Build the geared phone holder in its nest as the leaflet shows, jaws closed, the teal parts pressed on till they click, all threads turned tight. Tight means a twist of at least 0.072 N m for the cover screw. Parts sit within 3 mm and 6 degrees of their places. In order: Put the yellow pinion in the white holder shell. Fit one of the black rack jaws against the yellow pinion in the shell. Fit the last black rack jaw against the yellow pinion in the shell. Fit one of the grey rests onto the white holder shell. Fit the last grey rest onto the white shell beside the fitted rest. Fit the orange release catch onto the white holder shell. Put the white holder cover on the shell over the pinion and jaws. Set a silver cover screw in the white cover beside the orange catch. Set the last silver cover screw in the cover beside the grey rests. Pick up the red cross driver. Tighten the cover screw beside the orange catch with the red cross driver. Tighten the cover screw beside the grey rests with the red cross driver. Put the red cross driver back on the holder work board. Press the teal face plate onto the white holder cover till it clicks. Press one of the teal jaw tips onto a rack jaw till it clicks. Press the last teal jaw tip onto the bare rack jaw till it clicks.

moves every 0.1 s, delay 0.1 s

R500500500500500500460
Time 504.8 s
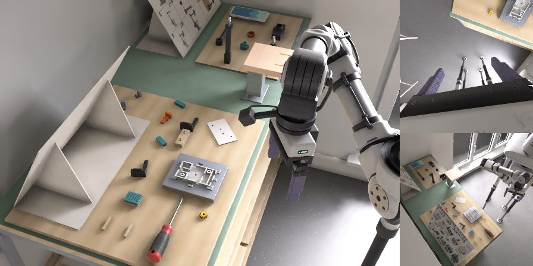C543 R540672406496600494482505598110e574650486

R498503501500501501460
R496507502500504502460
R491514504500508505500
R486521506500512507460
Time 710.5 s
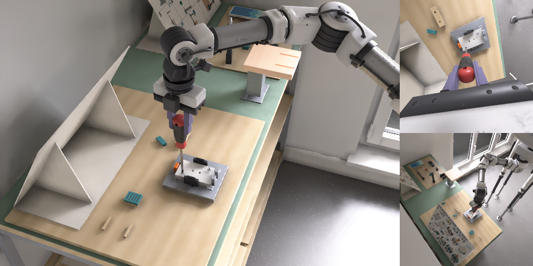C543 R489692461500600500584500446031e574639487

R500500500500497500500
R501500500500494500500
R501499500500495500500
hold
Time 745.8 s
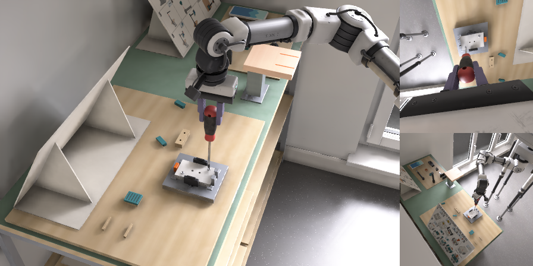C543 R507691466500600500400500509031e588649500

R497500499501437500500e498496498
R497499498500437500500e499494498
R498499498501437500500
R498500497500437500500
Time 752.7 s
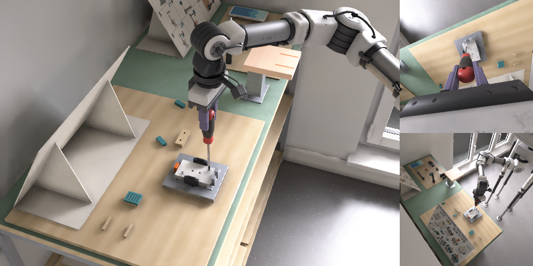C543 R505692465500600500453500412031e587649500

R501503501500534500500
R501503502499552500500
R502503502499560500500
R502503501499561500500
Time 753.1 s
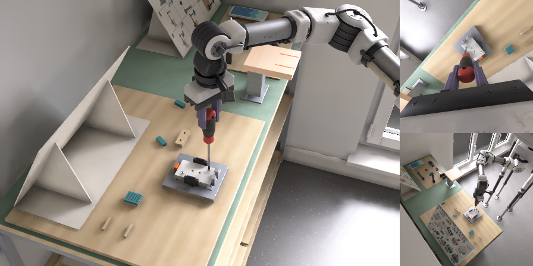C543 R506692466500600500411500454031e588646500

R502503501500561500500
R502503501499560500500
R502503500499560501500
R502503499500561501500
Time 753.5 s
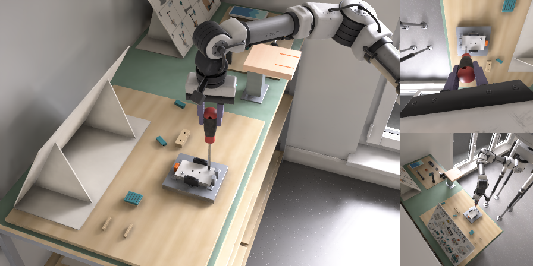C543 R507692466501600499406501534031e590642500

R502503499500561500500
R501503499500561500500
R501503498500560500500
R501503498501560500500e502493498
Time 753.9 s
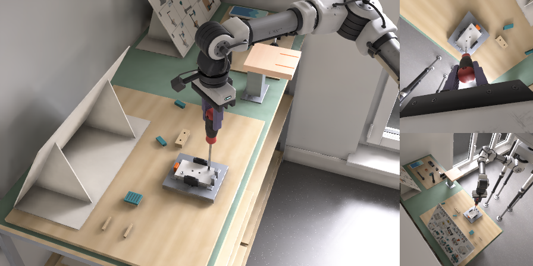C543 R508692465501600499462501593031e591637499

R501503498501561500500e502498500
R500503498500561500500
R499503498500561500500e499499499
R499503498500561500500e498501499
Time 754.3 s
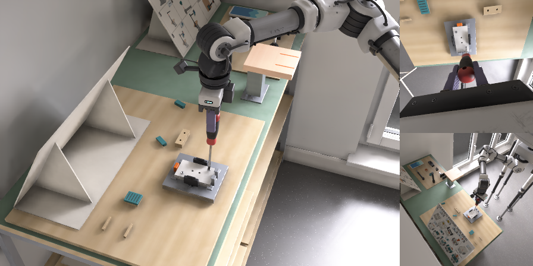C543 R508692464500600499533501594031e592636498

R498503499500561500500
R498503499500560499500e497503500
R497503499500560499500
R497503499500561499500e496500498
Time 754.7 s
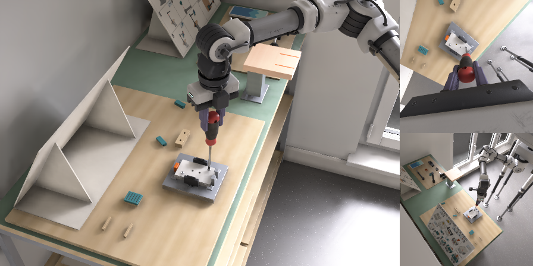C543 R508692463499600499592501539031e591636498

R497503500500561499500e496503499
R498501501500547499500
R499497501500522499500
R501496501500490500500
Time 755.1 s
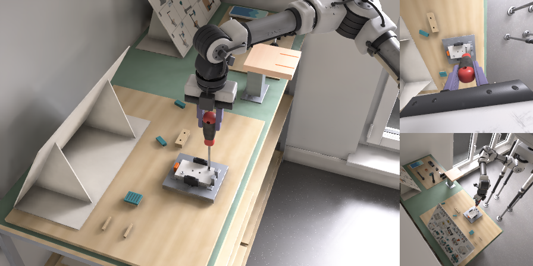C543 R506692463500600500595500469031e590636497

R503496500501462500500e499510503
R503498500501444500500
R503500501501438500500
R502500502501438500500e501507503
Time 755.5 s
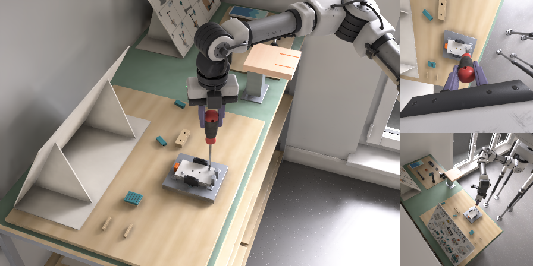C543 R507691463500600500594500533031e590640499

R503500502501438500500
R502499502500437500500
R501500503500437500500
R500500504501437500500
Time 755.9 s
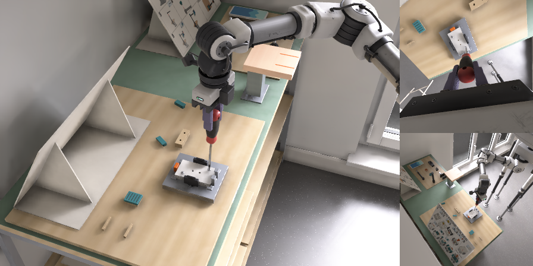C543 R508691464500600500536500593031e590644500

R500500503501437501500
R499500503501437501500
R499500503500438500500
R497500502500438500500
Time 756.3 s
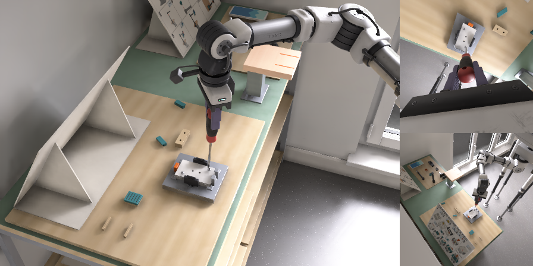C543 R508691466500600500452500588031e589648501

R497500501501437500500
R497500501501437500500e499494498
R497499501501437500500
R498499500501437500500
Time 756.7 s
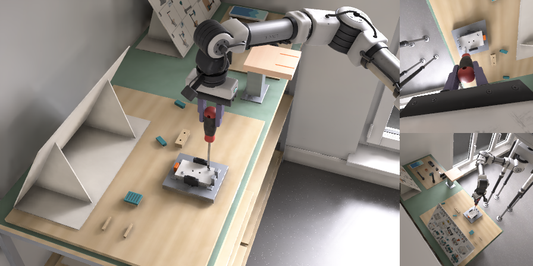C543 R507691466500600500402500520031e588648500

R497500499500437500500
R497501499500437500500e498500499
R497500498500438500500e499494498
R499499497501437501500
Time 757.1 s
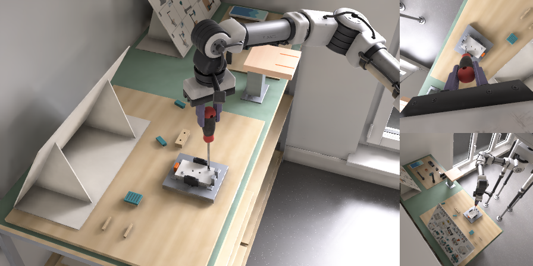C543 R506691466500600500415500447031e587649500

R499499497501437500500
R499501498501450500500
R499503499500474500500
R500504500500500500500
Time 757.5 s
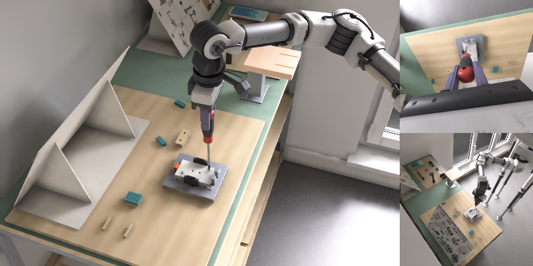C543 R505691465500600500476500403031e586650500

R501504501500521500500
R500503501500525500500
R500503501500515500500
R500503500500505500500
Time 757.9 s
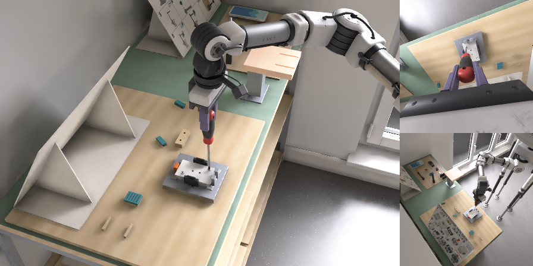C543 R505692465500600500454500411031e587650500

hold
hold
R500503502499523500500
R501503503499546500500
